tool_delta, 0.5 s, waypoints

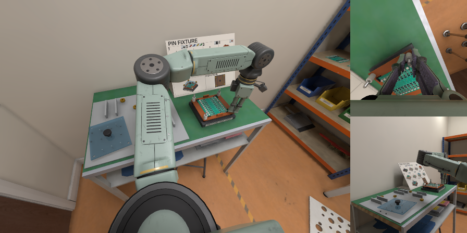R 281 436 449, 0 100 0, -24 0 -97, 15. Base. Camera 505, 0 74 67, 100 0 0

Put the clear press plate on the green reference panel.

R497501437500500500531
